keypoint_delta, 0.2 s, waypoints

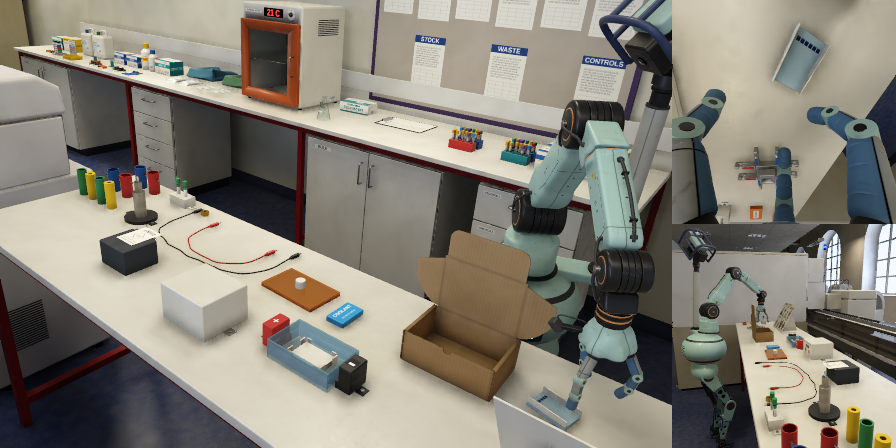R 532 677 821, 8 100 3, 82 -9 57, 86, tips 0 -78 147, 33 19 147, -33 19 147. Base. Camera 1697, 2 41 91, 100 -5 0

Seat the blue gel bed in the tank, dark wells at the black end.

R501518503509501504494499508i500500500m500500500 B500500500
